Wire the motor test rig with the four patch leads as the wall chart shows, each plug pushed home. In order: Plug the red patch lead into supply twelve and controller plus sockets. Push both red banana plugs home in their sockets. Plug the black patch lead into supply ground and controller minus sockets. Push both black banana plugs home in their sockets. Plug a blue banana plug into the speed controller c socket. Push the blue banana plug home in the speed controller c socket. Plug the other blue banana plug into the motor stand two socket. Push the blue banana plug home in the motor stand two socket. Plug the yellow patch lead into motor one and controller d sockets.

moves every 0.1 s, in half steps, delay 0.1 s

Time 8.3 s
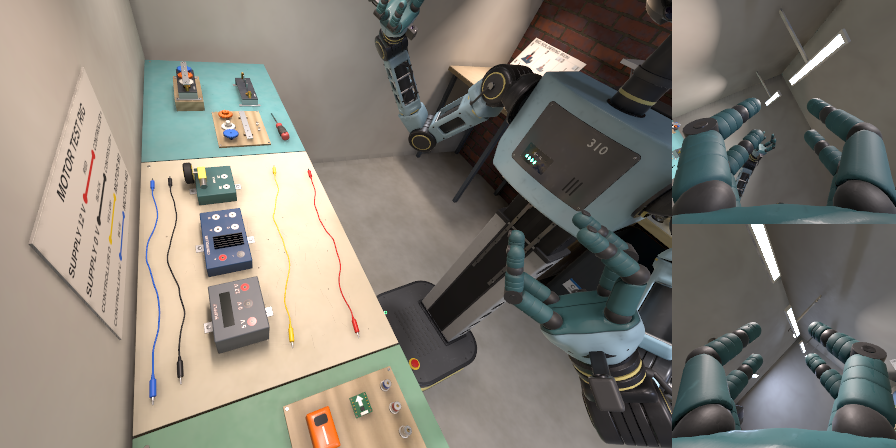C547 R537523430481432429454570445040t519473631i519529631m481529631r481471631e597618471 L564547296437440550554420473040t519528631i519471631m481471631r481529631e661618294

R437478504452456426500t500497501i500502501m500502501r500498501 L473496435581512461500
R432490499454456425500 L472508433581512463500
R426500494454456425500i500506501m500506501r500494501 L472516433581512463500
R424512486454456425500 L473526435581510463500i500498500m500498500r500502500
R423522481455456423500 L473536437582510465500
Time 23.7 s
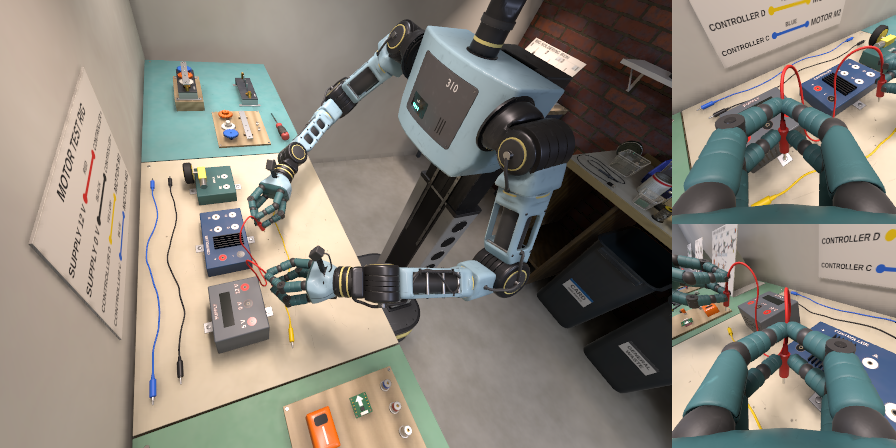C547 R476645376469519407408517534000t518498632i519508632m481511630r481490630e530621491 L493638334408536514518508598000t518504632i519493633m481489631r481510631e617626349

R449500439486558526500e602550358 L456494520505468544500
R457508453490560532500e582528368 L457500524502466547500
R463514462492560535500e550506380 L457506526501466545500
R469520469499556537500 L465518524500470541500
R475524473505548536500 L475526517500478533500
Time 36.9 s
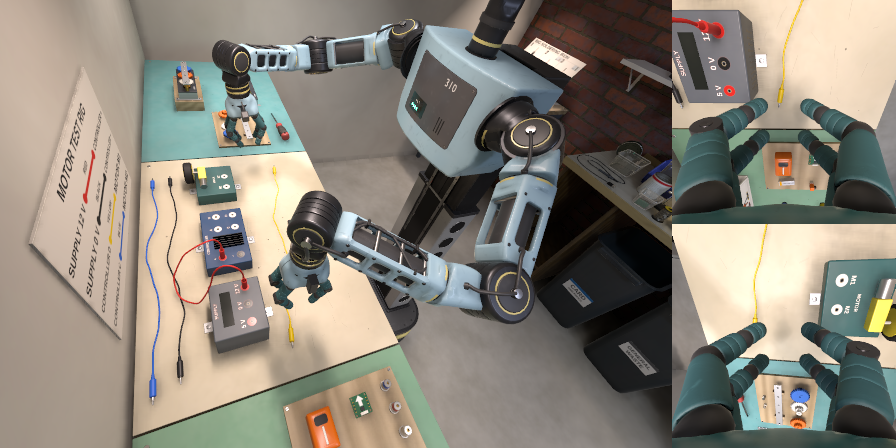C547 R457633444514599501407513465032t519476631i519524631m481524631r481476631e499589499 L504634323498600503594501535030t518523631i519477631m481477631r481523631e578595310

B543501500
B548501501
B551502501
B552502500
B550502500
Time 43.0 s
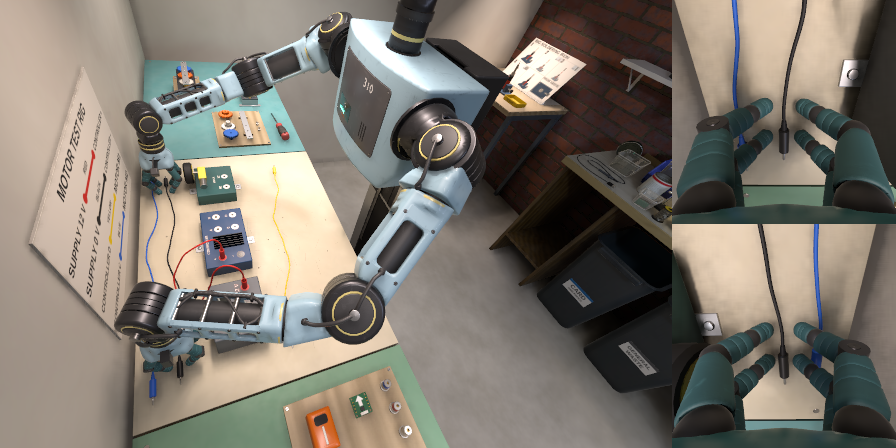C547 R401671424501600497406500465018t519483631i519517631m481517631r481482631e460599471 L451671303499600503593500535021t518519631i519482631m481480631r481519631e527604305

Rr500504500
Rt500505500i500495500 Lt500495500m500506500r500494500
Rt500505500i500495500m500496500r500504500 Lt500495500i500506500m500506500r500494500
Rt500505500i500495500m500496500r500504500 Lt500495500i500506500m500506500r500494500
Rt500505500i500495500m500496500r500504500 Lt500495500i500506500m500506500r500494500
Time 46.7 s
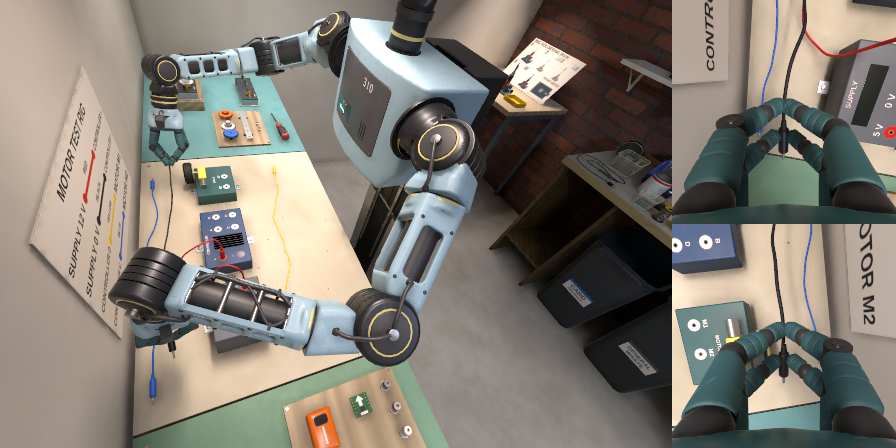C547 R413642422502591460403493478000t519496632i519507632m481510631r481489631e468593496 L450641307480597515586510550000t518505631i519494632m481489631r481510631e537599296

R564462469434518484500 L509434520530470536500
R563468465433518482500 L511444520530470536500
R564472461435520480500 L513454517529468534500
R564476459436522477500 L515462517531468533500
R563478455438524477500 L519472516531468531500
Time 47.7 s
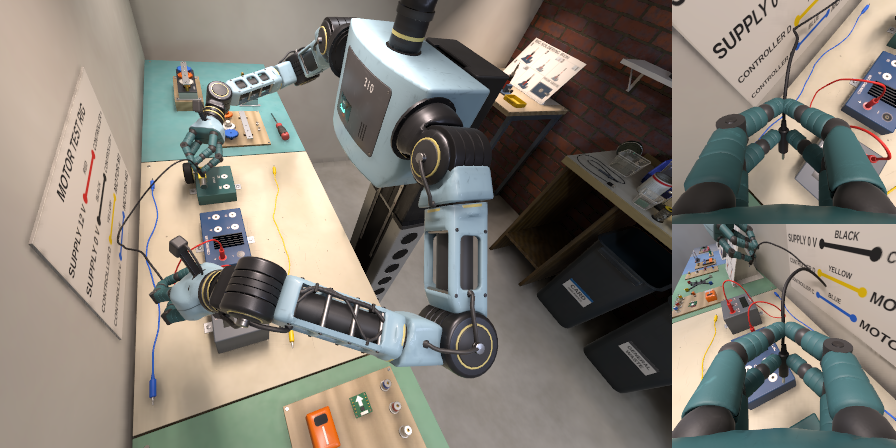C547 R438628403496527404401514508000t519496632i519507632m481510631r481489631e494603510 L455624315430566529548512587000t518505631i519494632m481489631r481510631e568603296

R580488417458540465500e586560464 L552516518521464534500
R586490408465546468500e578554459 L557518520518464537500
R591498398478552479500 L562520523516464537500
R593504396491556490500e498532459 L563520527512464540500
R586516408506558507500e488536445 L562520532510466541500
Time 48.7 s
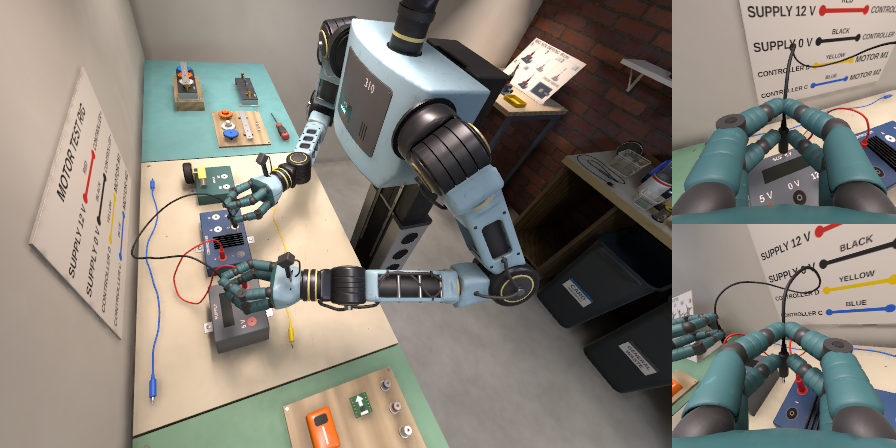C547 R467633371436504423426525563000t519496632i519507632m481510631r481489631e515624488 L476630324401513498498503600000t518505631i519494632m481489631r481510631e605608331

R526574481518530537500 L539548525504480530500
R518566489514518529500 L528544520501490518500
R510548498 L514532513501496510500
R504526501504502509500
hold
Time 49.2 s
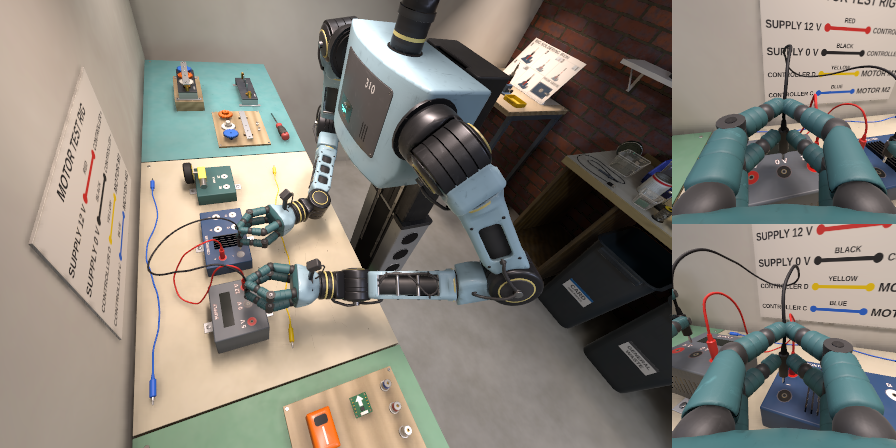C547 R472647367422496438438499578000t519496632i519507632m481510631r481489631e520629474 L484639328401494485485499599000t518505631i519494632m481489631r481510631e606607330

R500502502500500500500
hold
hold
hold
hold
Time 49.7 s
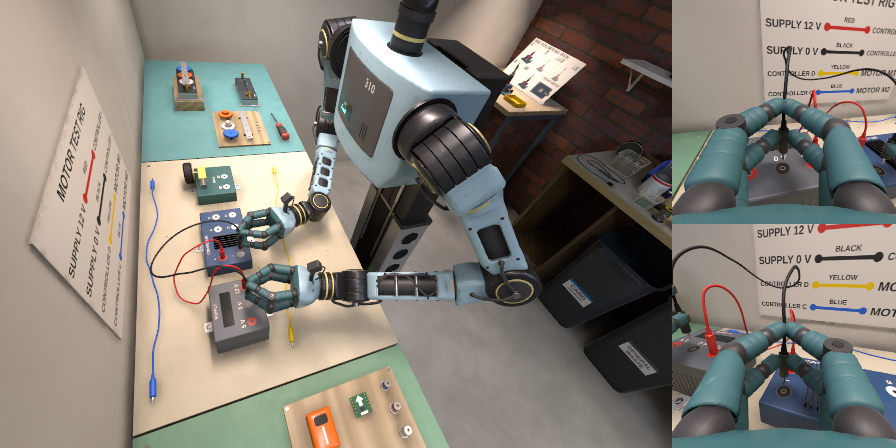C547 R472647367422495438438498578000t519496632i519507632m481510631r481489631e520629474 L484640328401494485485499599000t518505631i519494632m481489631r481510631e605607330

R499502502
L499500502
hold
hold
hold
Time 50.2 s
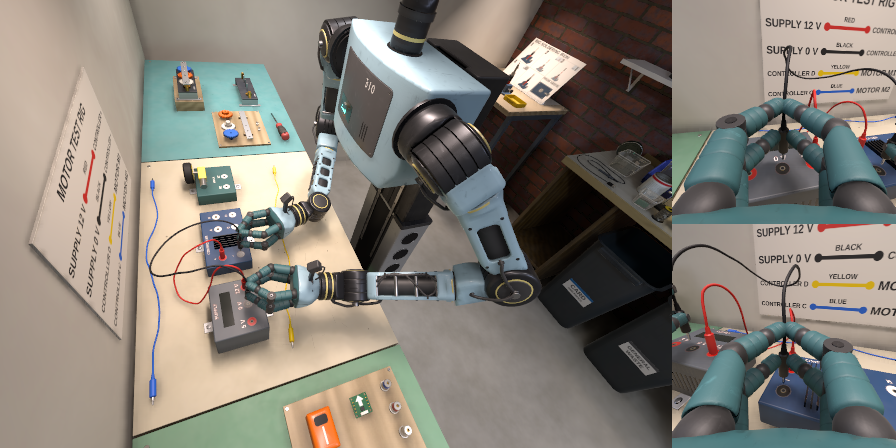C547 R472648367422495438438498578000t519496632i519507632m481510631r481489631e520629474 L484640329401494485485499599000t518505631i519494632m481489631r481510631e605608330

hold
R500510500 L500510500500500498500
R500518500500502500500 L500520500
R500520500 L500524500
R500518500 L500520500
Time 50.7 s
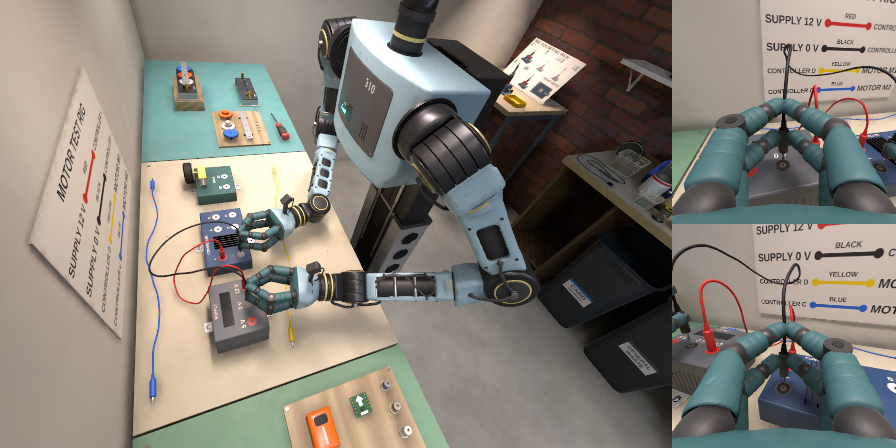C547 R472650367421495438438498579000t519496632i519507632m481510631r481489631e520629473 L484642328401494484485499599000t518505631i519494632m481489631r481510631e605608330

R500514500 L500516500
R500514502 L498512500
R500512502 L498512500
R498512500502500500500 L499512502
R498510500 L499510502
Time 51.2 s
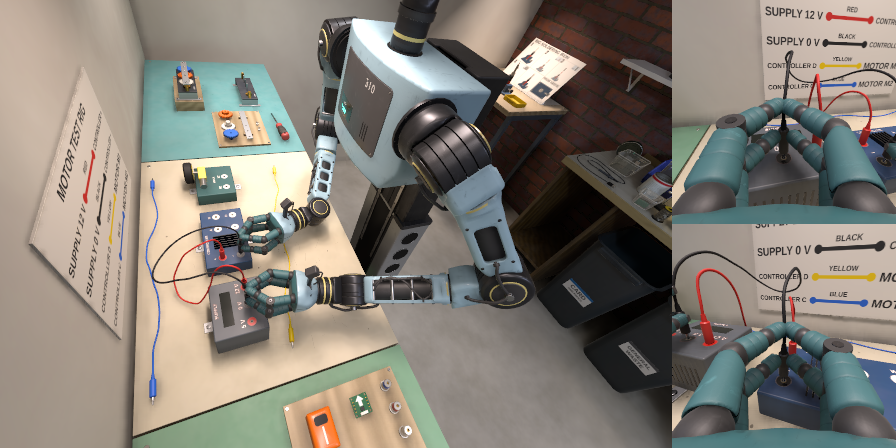C547 R472652367421495439439498579000t519496632i519507632m481510631r481489631e520629472 L484645328401494484485499599000t518504631i519494632m481489631r481510631e603609329

L499508502500500498500
R498504500500500500500
hold
L500502500
hold
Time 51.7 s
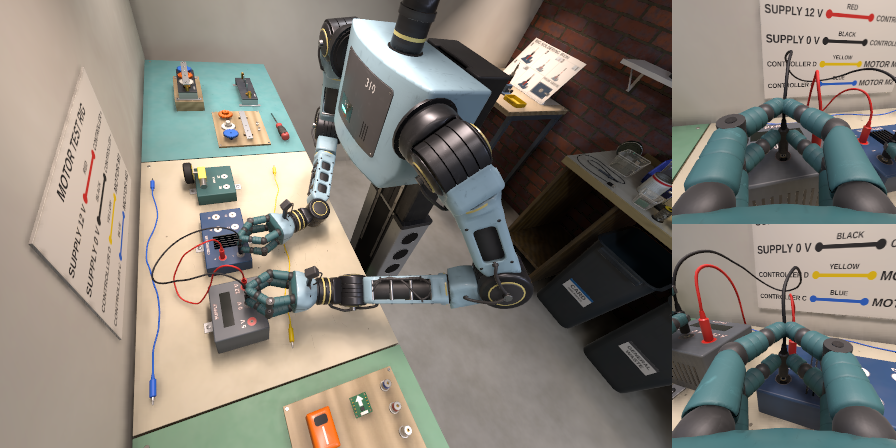C547 R472653367421495439439498579000t519496631i519507632m481510631r481489631e519629472 L484646328401495484484499599000t518504631i519494632m481489631r481510631e603610329

hold
hold
Rt500514493i500478488m500482491r500519491 Lt500487493i500522487m500520490r500480490
Rt500506496i500487492m500489495r500512495 Lt500494496i500513492m500513494r500487494
Rt500494499i500501497m500500499r500501499 L499500502t500505499i500498497m500501498r500499498
Rt500488499i500509498m500506500r500495500 Lt500511500i500490499m500495500r500506500
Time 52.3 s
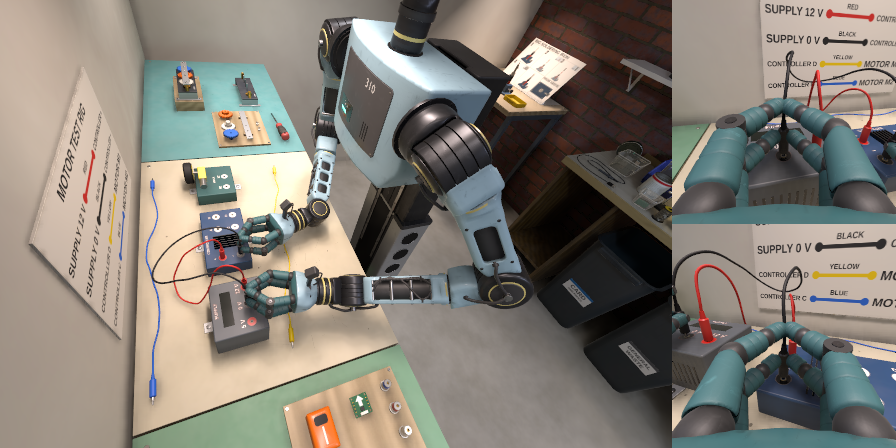C547 R472653366421495439439498579000t519496631i519507632m481510631r481489631e519629472 L484646328401495484484499599000t518505631i519494632m481489631r481510631e603610329

R500500502t500489500i500511499m500506500r500494500 Li500489500m500494500r500506500
R500500502i500509500m500506500r500494500 Lm500495500r500506500
Ri500504501m500503501r500497501 Lt500503500m500497500r500503500
Rr500499500 Lm500499500r500501500
hold
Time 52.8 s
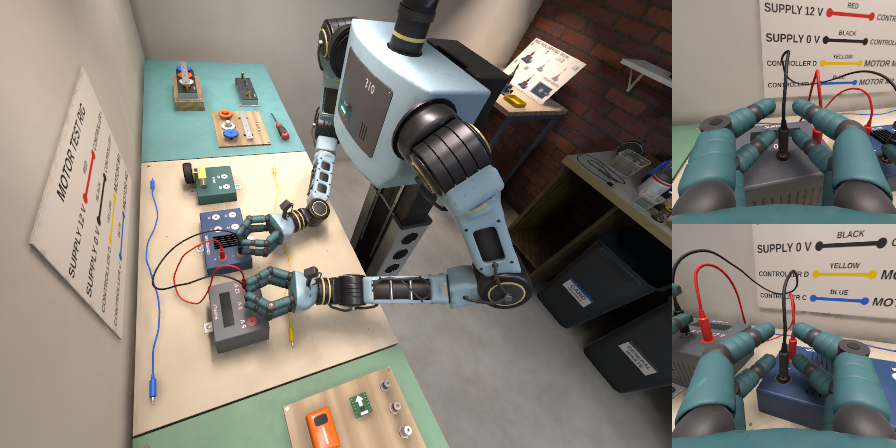C547 R472653366421496438439498579016t519484631i519516631m481517631r481483631e520629472 L484646328401495484484499599016t518516631i519484631m481483631r481517631e603610330

Rm500499500
R498498500 L498498500500500498500
R493494498502500493500 L495494497500500494500
R491492496502500491500 L493490498499500490500
R493494498502500491500
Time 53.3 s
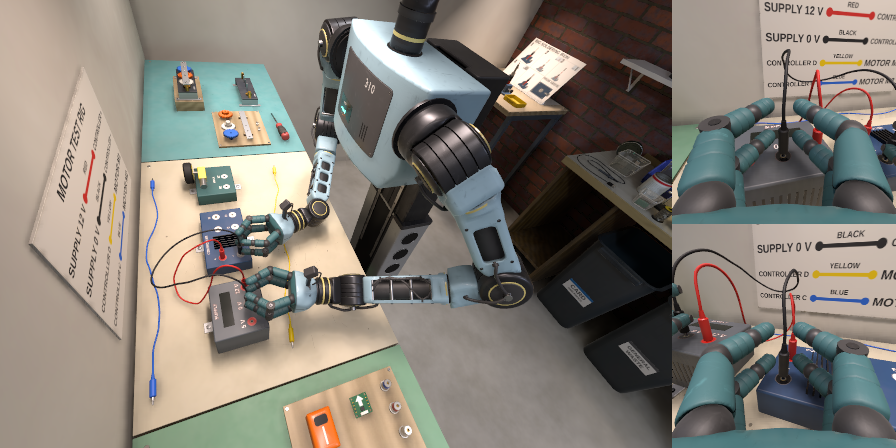C547 R471653366421497439439498579016t519484631i519516631m481517631r481483631e520629472 L483645328401497485485500599017t518516631i519483631m481483631r481517631e604609330

L496494501
L498496500500500498500
hold
L500500500
hold
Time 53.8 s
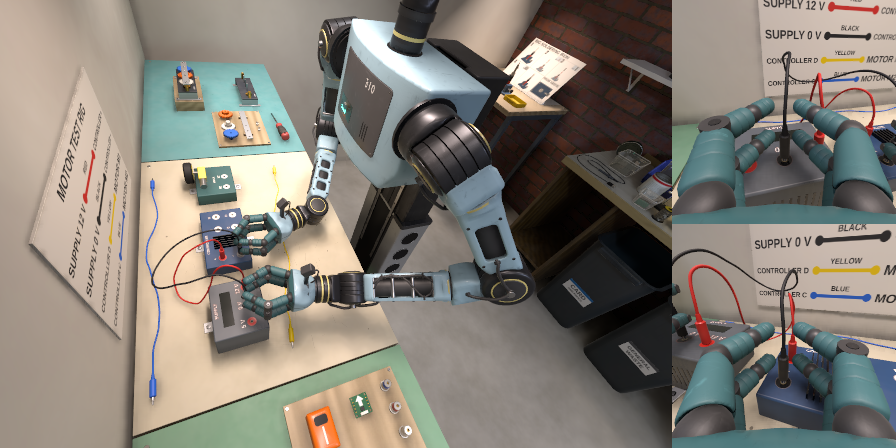C547 R470652366421500438438500579016t519484631i519516631m481517631r481483631e521629472 L483644328401500485485501599017t518516631i519483631m481483631r481517631e604609331

hold
R500498500t500505500i500494500m500494500r500504500 L500500502t500496500i500506500m500505500r500495500
hold
Rt500505500i500494500r500504500 Lt500495500m500506500r500495500
Rt500505500i500494500m500494500r500504500 L500500502t500495500i500506500m500506500r500495500
Rt500505500i500494500m500499500r500499500 Lt500495500i500506500m500501500r500499500
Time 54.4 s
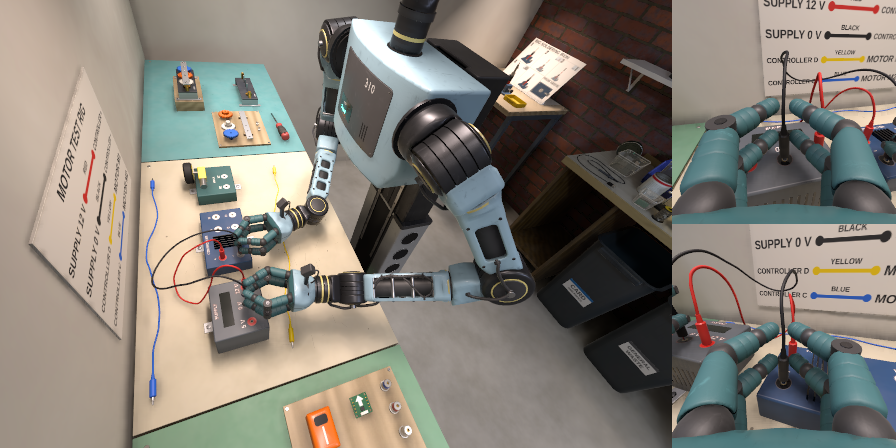C547 R470652366421500438438500579004t519489631i519510631m481512632r481486631e521629472 L483645328401500485485501599006t518511631i519489631m481487632r481513632e604609331

R500500502t500505500i500494500r500499500 Lt500495500
Rt500505500i500494500m500500499 L500500502t500495500i500506500m500500499r500500499
Rt500506500i500493499 Lt500495500i500507499
Rt500507499i500492499r500501500 Lt500494499i500508499
Rt500516492i500477487m500478490r500520491 Lt500497499i500505498m500502499r500498499
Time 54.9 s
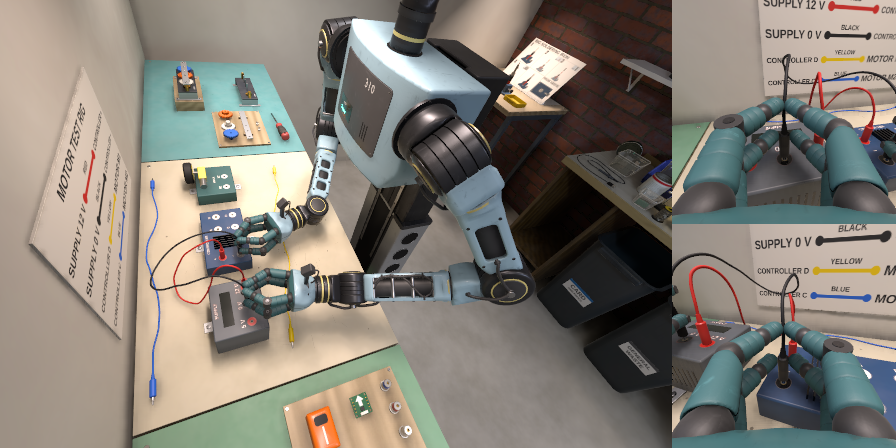C547 R470652366421500438438500579000t519492633i519508633m481512632r481485631e521629472 L483645328401500485485500599000t518508632i519492633m481487631r481514631e604609331

Rt500528481i500460469m500461474r500538476 L500500502t500484492i500524487m500522490r500478490
R500502502t500537471i500451451m500453458r500547461 L500502502t500472482i500540469m500538475r500461475
Lt500464472i500548452m500545460r500454460
Rr500545461 Lt500465473i500547453
R500506500 L500506500m500543461
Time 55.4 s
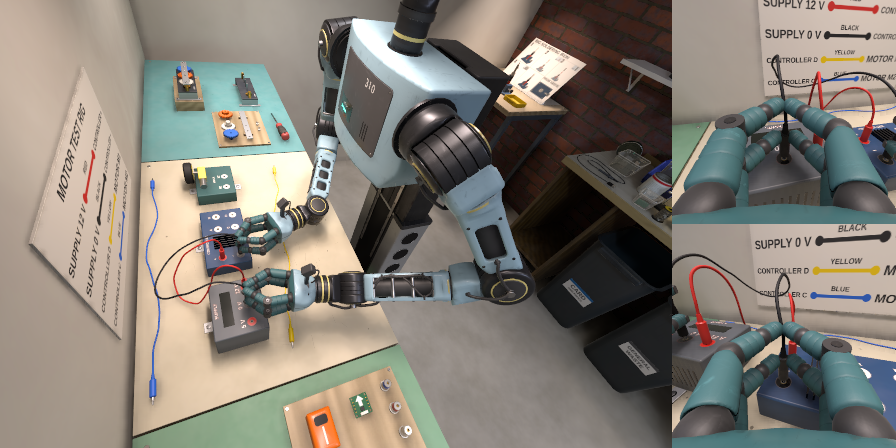C547 R471652366421500438438500579000t519492633i519506633m481509631r481489630e521629472 L483645328401500485485500599000t518507632i519493633m481491630r481512631e604609331

R500508500500498498500 L500508500
R500510500 L500512500
R500512500 L500514500
R500516500500500500500 L500516500
R500518498 L498518500
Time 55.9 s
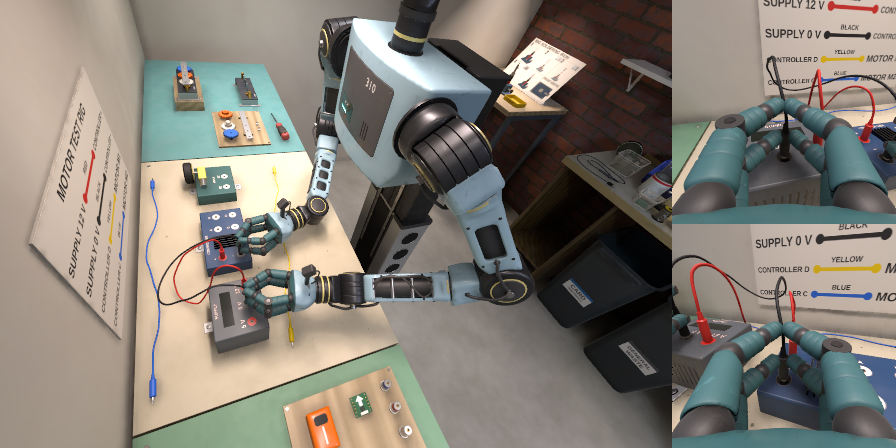C547 R471653366422500438438500578000t519492633i519506633m481509631r481489630e520629472 L483646328401499484484501599000t518507632i519493632m481491630r481512631e604610331

R498518499 L498518500
R498518500 L498518500
hold
hold
hold
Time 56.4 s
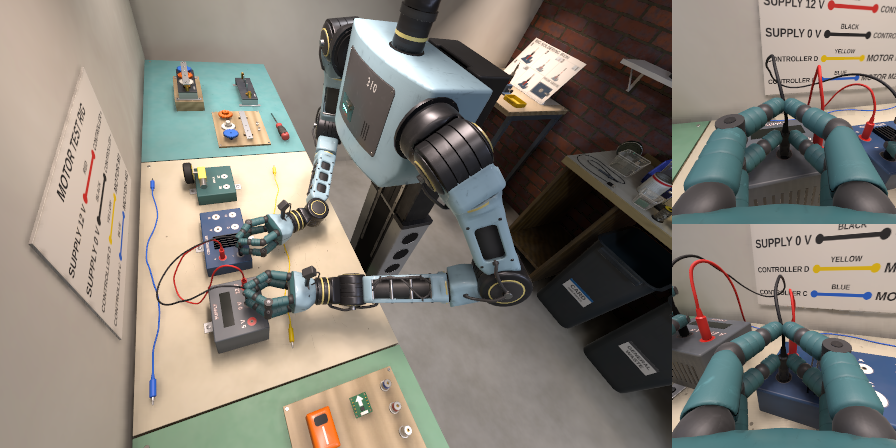C547 R471654366421498438438500579000t519492633i519506633m481509631r481489630e520629471 L483647328401498484484501599000t518507632i519493632m481491630r481512631e603610330

hold
hold
hold
hold
hold
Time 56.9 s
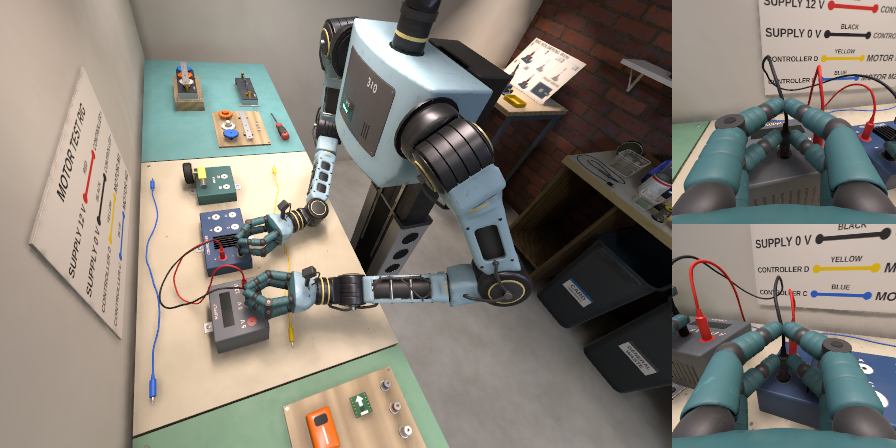C547 R471654366421498438438500579000t519492633i519506633m481509631r481489630e520629471 L483647328401498484484501599000t518506632i519493632m481491630r481512631e603610330

R500508498 L498510500
R500502498 L498502500
R500498498 L498498500
R500496498 L498496500
R500496500
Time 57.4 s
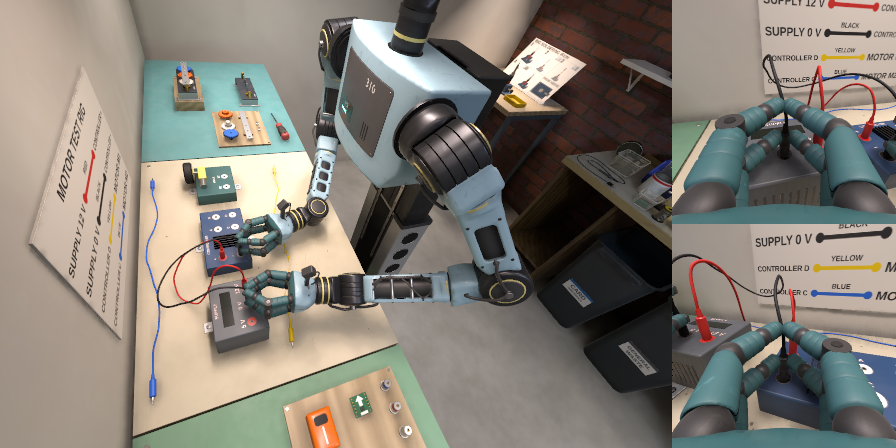C547 R471654366421500438438500579000t519492633i519506633m481509631r481489630e521629472 L483646328401500484484501599000t518506632i519494632m481491630r481512631e604610331

hold
hold
hold
Rt500533476i500456459m500457464r500541467 Lt500470478i500543460m500539467r500458466
R500498500t500516488i500475481m500475484r500524485 L500498500500500500500t500486490i500524482m500522486r500475485
Rt500494497i500505496m500503498r500498498 Lt500508498i500495497m500496499r500501498
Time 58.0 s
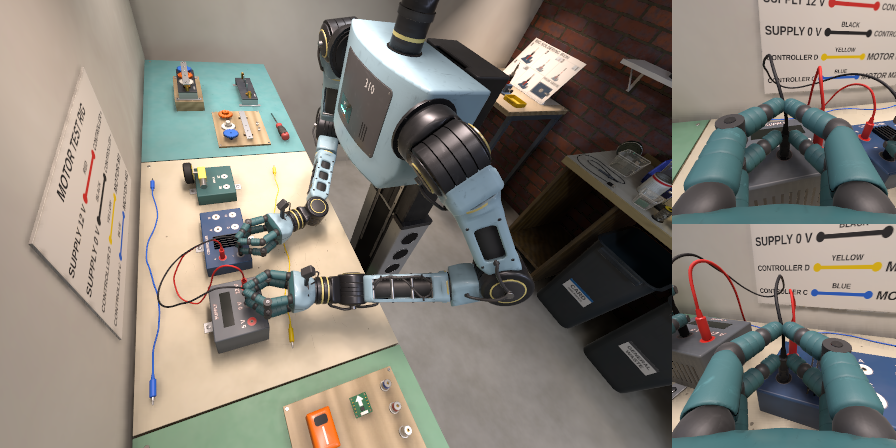C547 R471654366421500438438500579000t519492633i519506633m481509631r481489630e521629472 L483646328401500485485500599000t518506632i519493632m481491630r481512631e604609331

Rt500486499i500517499m500513500r500488501 Lt500516500i500484499m500486501r500511500
Rt500484500i500520500m500515500r500487501 L500500502t500517501i500481500m500484501r500512501
Rm500514501r500487501 Li500484501m500486501r500512501
Rt500496500i500507500m500506500r500495500 Lt500504500i500493500m500494500r500505500
Ri500501500m500501500r500499500 Li500499500m500499500r500501500
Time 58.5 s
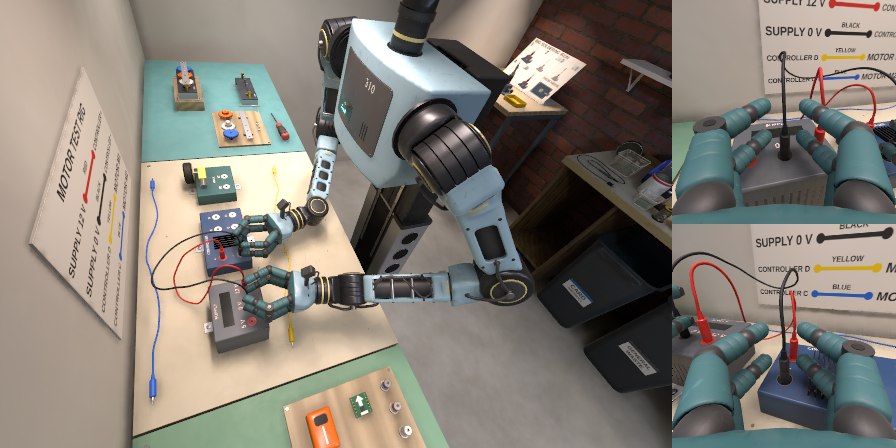C547 R471653366422500438438500578032t519475631i519524631m481524631r481476631e521629472 L483646328401500485485500599032t518524631i519476631m481476631r481524631e604609331

hold
Lt500499500
R506502509i500499500m500499500r500501500 L509500504m500501500
R519500518 L526498506
R527492547507492502500e498486556 L539494490494500493500
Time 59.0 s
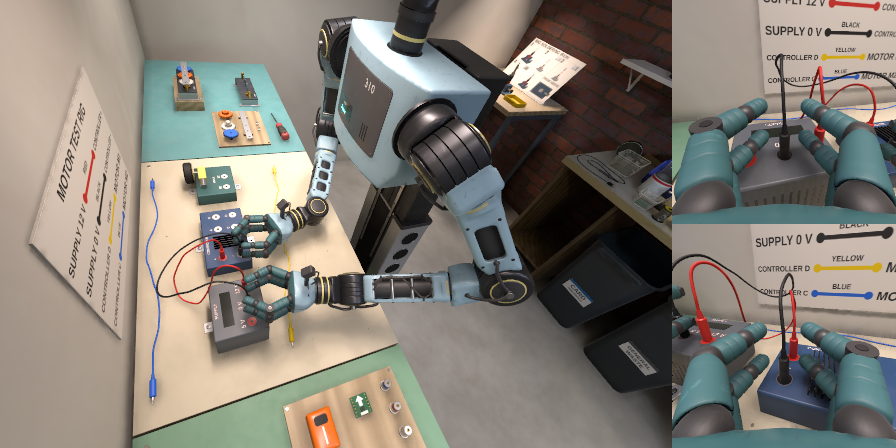C547 R471654366422500438438500578031t519476631i519524631m481524631r481476631e521629472 L483646328401500485485500599031t518523631i519477631m481476631r481524631e604609331

R526478584520478505500e484464614 L541484460482500480500
R509472613534462510500 L526480431471502466500
R484472624541452516500 L505482416462506458500
R458474616543446524500 L478486413459512455500
R433476602543446532500 L453488413457516455500
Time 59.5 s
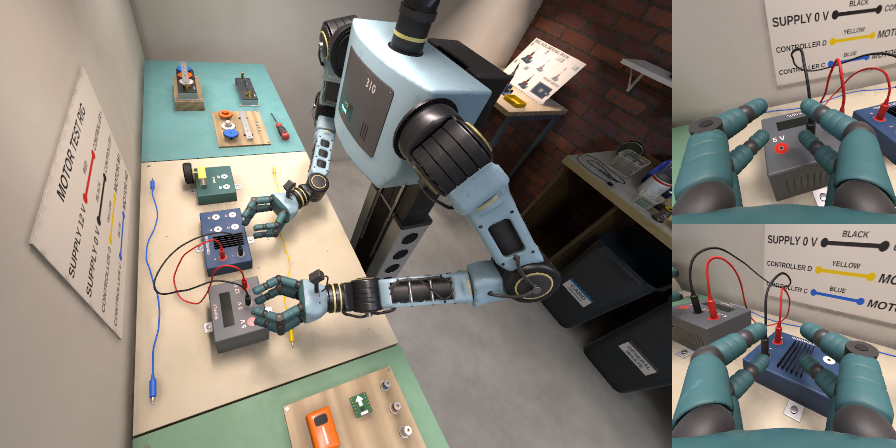C547 R474650384435509424424483563031t519476631i519523631m481523631r481477631e513617500 L489644318402515486489519598030t518523631i519477631m481477631r481524631e610602330

R410478585545448538500 L428488421456520458500
R392478569544452542500 L408484433457524460500
R375478553547458546500 L393482447457528461500
R360478540548466550500 L385482461457530461500
R352480528550476549500 L387486471461530460500
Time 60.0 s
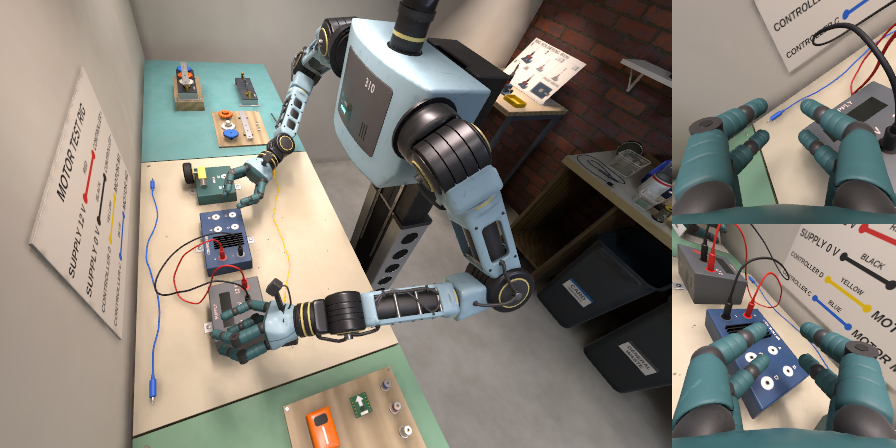C547 R455646399461522411418447523031t519476631i519523631m481523631r481477631e492596514 L472642304408539493514548587030t518523631i519477631m481477631r481523631e594614323

R352482517551484545500 L396490481463530462500
R353486515552492540500 L410498486467530461500
R351494522558500533500 L423506489469530458500
R349504533566508522500 L435516490470530454500
R357514539570516507500 L448524489471528450500
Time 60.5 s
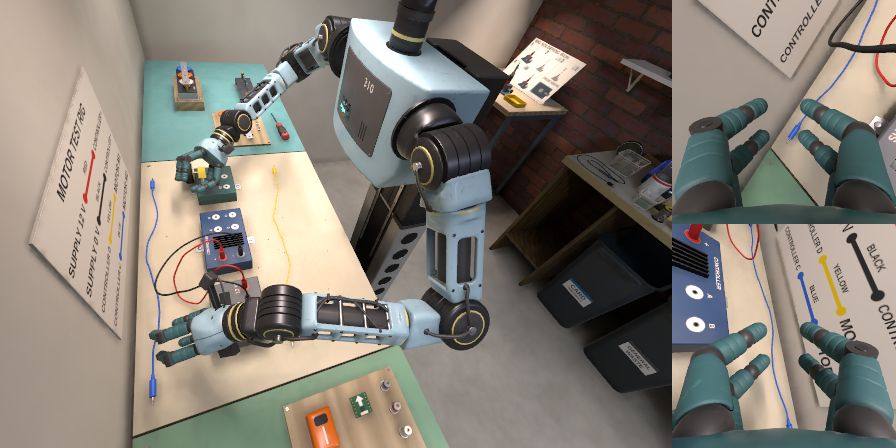C547 R428644403462540417436424493031t519476631i519523631m481523631r481477631e489600510 L453641301419559498542559569030t518523631i519477631m481477631r481523631e573615309

R373524545573520494500 L459534486472528447500
R399532551572522482500 L471542485475526444500
R423540555569520472500 L481548484477524444500
R447548557567518464500 L492554484479522443500
R464552553562516461500 L498558486480520447500
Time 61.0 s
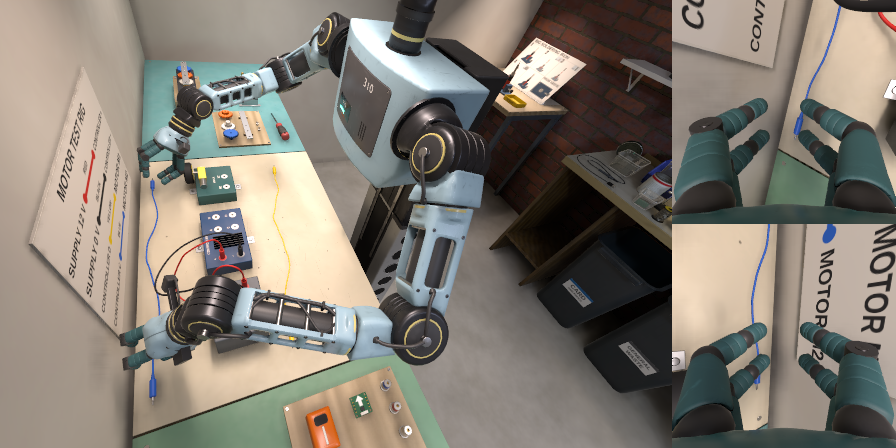C547 R402650413458575450430438465030t519476631i519523631m481523631r481477631e478605497 L445649298446584498573549547030t518523631i519477631m481477631r481523631e551610302

R478554543553512464500 L501556487485516458500
R489550530538508472500 L502546491491510471500
R498534517522504482500 L503528495494506485500
hold
hold
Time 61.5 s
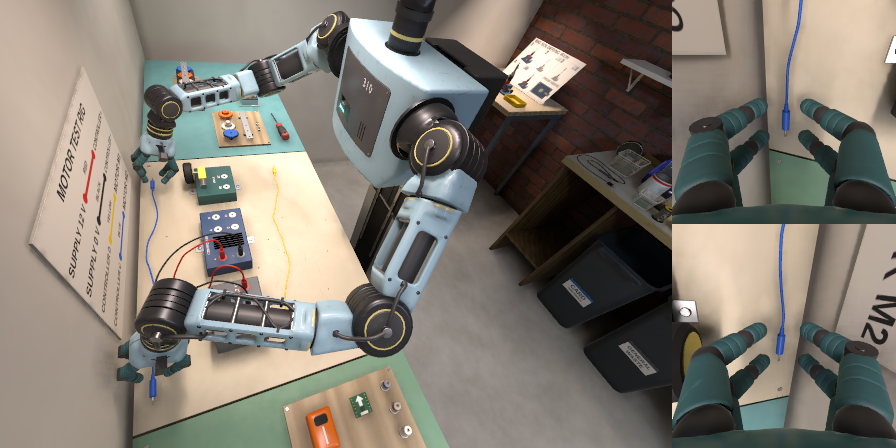C547 R397660422475595481416469455030t519476631i519523631m481523631r481477631e468604484 L445660295470595493589530535030t518523631i519477631m481477631r481523631e538608303

L502500501
hold
hold
hold
hold
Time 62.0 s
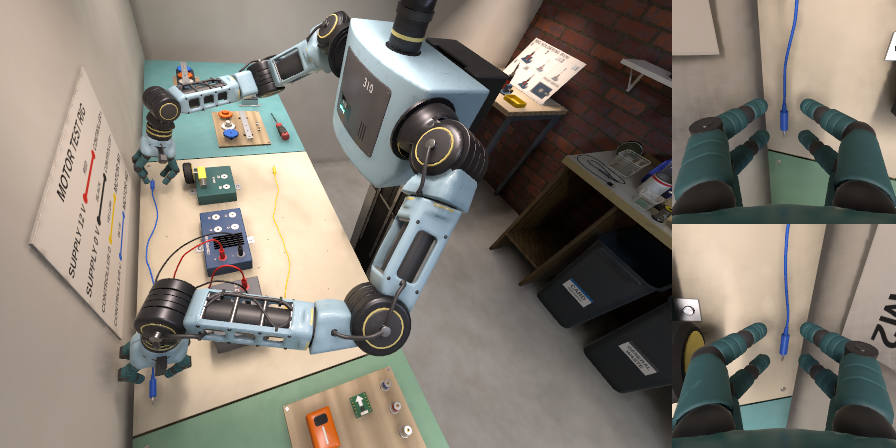C547 R397661422476596483416471455030t519476631i519523631m481523631r481477631e468604483 L445661295471595492589530534030t518523631i519477631m481477631r481523631e538608304

R504498501 L504498501
hold
hold
hold
R497520495t500501500i500498500m500498500r500502500 L496522499t500498500i500502500m500502500r500498500
R491540490500498500500t500504500i500496500m500496500r500504500 L489542499t500496499i500506499m500506499r500494499
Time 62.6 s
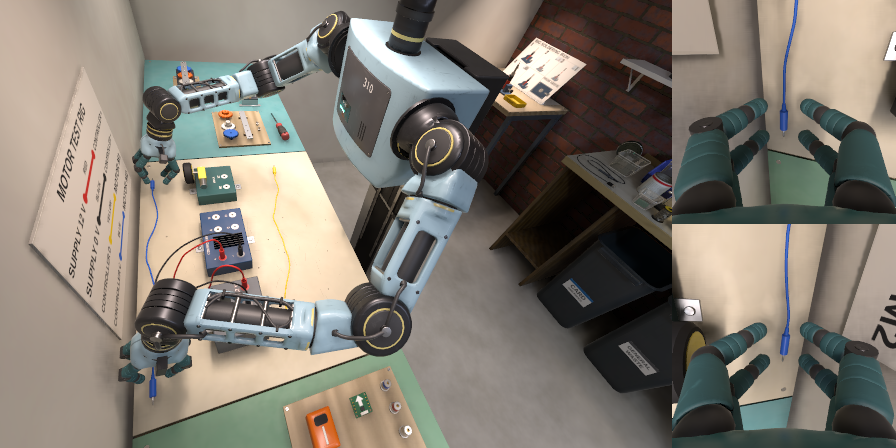C547 R397662422476596483416471455030t519477631i519523631m481523631r481477631e468604483 L445661295471595492589530534030t518523631i519477631m481477631r481523631e538608304

R491550488 L487550499t500485495i500523492m500523492r500477492
R491542490t500500501i500499500m500499500r500501500 L489542499t500495499i500508498m500508498r500492498
R495530495t500508498i500486496m500486496r500514496 L492528500500500500500t500484494i500523489m500523489r500476489
R497518497t500501500i500499500m500499500r500501500 L496518501t500506503i500491504m500490504r500509504
Rt500510497i500485495m500486495r500514495
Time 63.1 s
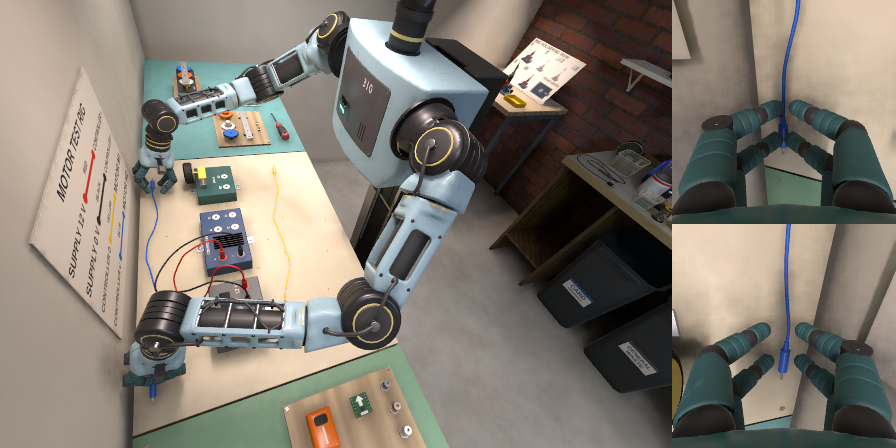C547 R395669420476596483416471454017t519482630i519515630m481515630r481485630e467606479 L443669295471596493589529534000t518509627i519495625m481494626r481506626e535610306

Rt500498501i500505502m500505502r500495502 Li500486506m500488505
Lr500507502
hold
Lr500504500
Lr500504501
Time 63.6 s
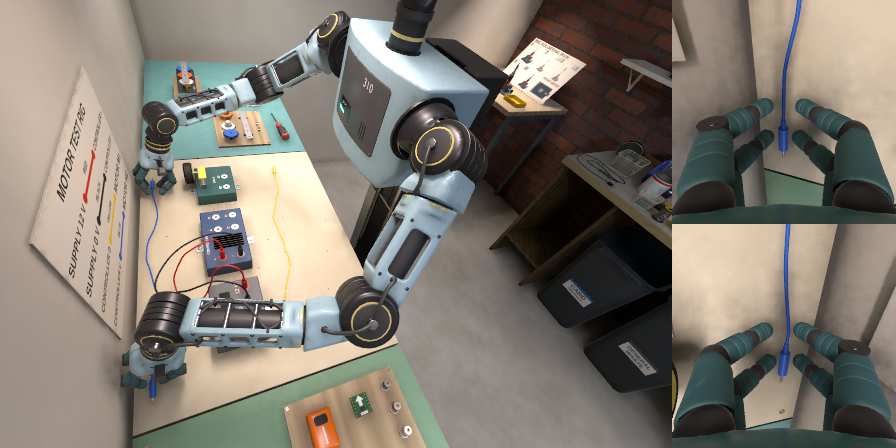C547 R395670420476596483416471454020t519481631i519518631m481518631r481484631e467606478 L442670295471596493589529534021t518519631i519482631m481482631r481517630e534610307

R502500501r500496501 L502502500
R502502501 Lr500504501
R502504501r500496501 L502504500
Rr500495501
Lr500505502
Rr500494501
Rr500493502
Lr500506502
Ri500498499m500499499r500496501 Lt500499500i500502500m500501500r500502501
R504502501503500495500t500504499i500491498m500492498r500505499 L504502501502500493500i500501500
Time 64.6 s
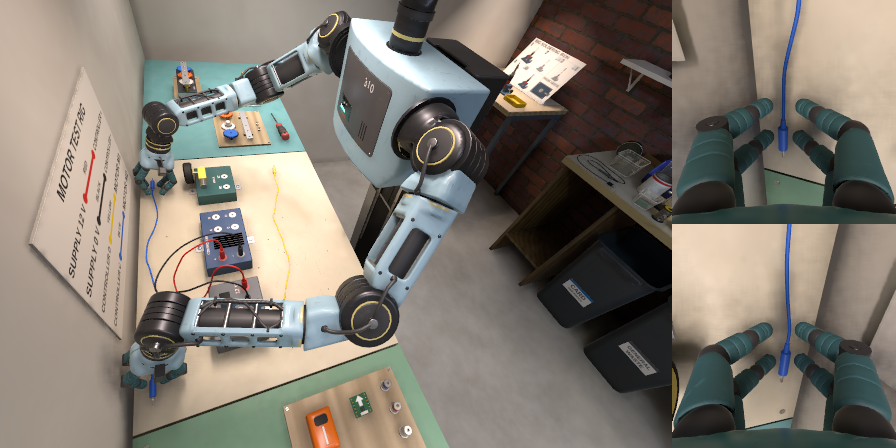C547 R395670420476596483416471454020t519482631i519518631m481519631r481483630e467606478 L442670295471596492589529534021t518518631i519482631m481482631r481517630e534610307

R504500501507500488500t500509497i500485495m500485495r500512496 L504500501505500486500r500503502
R507500502513500478500t500512495i500481492m500481492r500517493 L507500502511500477500
R509500502517502471500t500497502i500506502m500505502r500495502 L509502502513500470500
R513502503518502466500t500493503m500511504r500490504 L512504505516500465500
R513506503518500466500i500513504m500514505r500486505 L514506505513500464500r500505501
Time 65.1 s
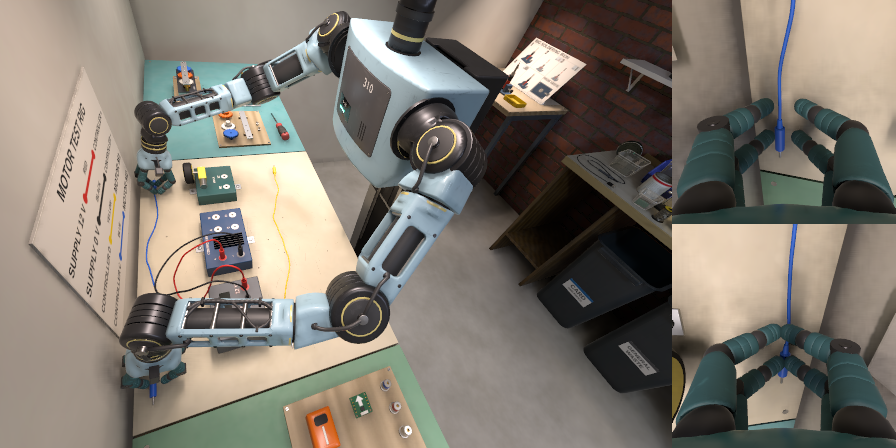C547 R396671420485598488414482453000t519490628i519505627m481508627r481493627e465605473 L443671295482598496592518535019t518517631i519483631m481483631r481516631e529608308

R511506503514500474500m500510503r500493502 L510504506510500473500
Rm500507502r500498500 Lr500506501
Rm500502501 Lr500506502
Rm500499500 L504500501r500506502
Rm500498500
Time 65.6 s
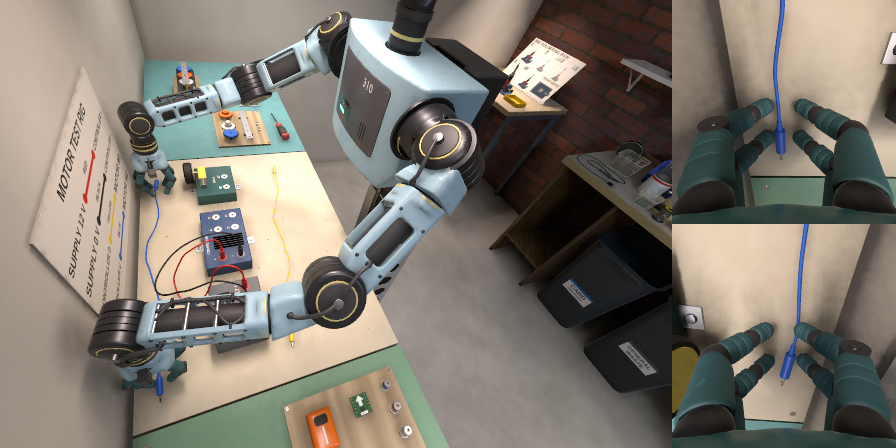C547 R398671421501600497412500452019t519483631i519517631m481522632r481482631e460601464 L445671296499600503593500536019t518517631i519483631m481482631r481518631e520603311

Rm500497500
R502498500500500500500m500496499 L502500501500500500500
Rm500495499
Rm500495499 Lr500503501
R502498501m500497500
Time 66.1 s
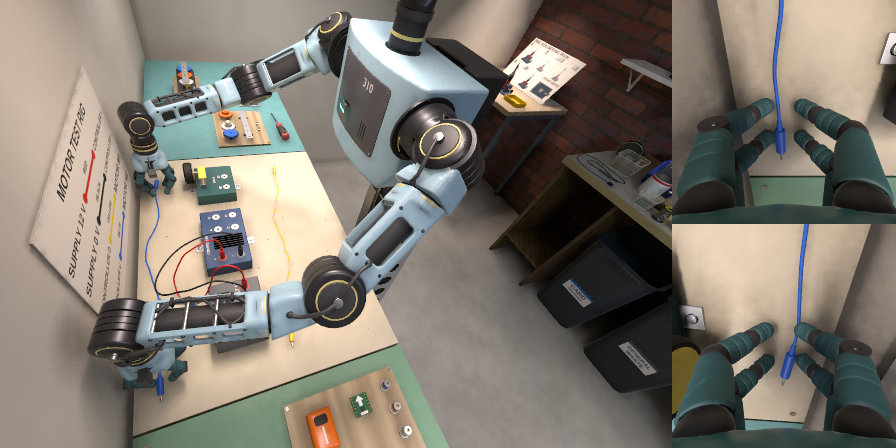C547 R398671421501600497412500452019t519483631i519517631m481519631r481482631e460601464 L445671296500600503593499536019t518517631i519483631m481482631r481519631e519603311

Rm500499500
L502498500
R502500501i500500501 L502500500r500502501
R502504501 L500504500500498502500
L500506500501498504500
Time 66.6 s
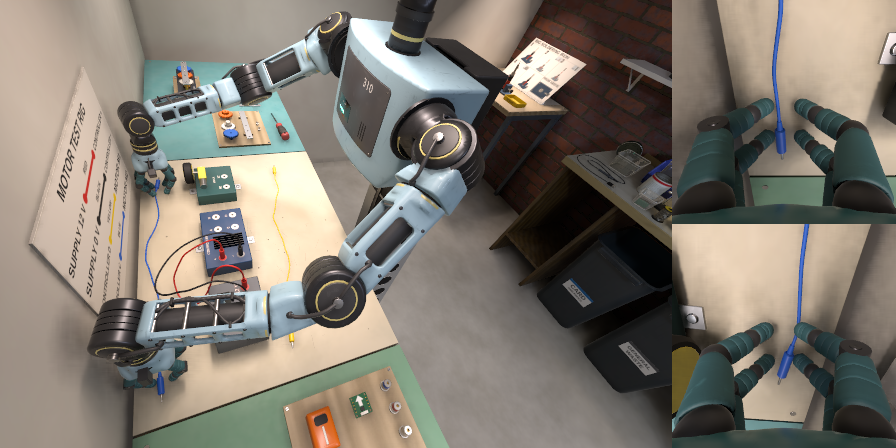C547 R398671421501600497412500452019t519483631i519517631m481517631r481482631e461601464 L445671296499600503593500536019t518517631i519483631m481483631r481519632e519603311

R502504500 Lr500501500
L502506500
hold
Ri500501500 Lr500500501
hold
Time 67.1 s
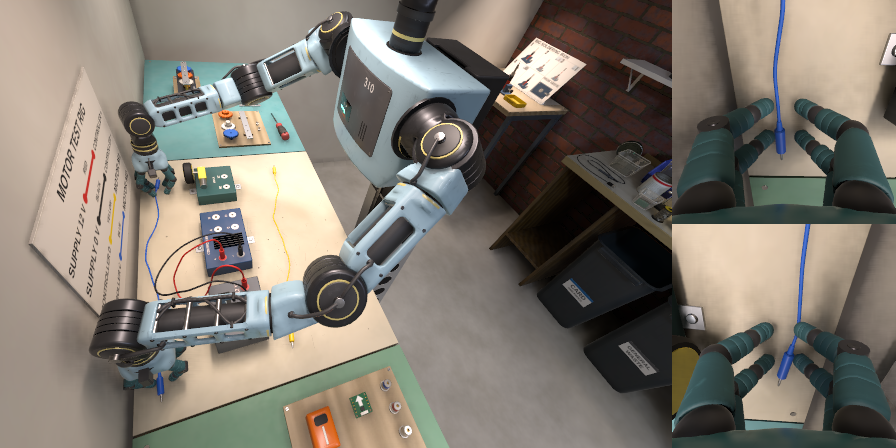C547 R398671421501600497412499452018t519483631i519517631m481517631r481482631e460601463 L445671296498600503593501536019t518517631i519483631m481483631r481519631e519603311

Rt500505500i500494500m500495500r500504501 Lt500495500i500505500m500505500r500496500
Ri500495500r500504500 Lr500495500
Rt500505500i500495500m500495500r500505500 Lt500495500i500505500r500495500
Rt500505500i500494500m500495500r500506500 Lt500495500i500505500m500505500r500495500
R500504500t500505500i500494500m500495500 Lt500495500i500505500m500505500r500494500
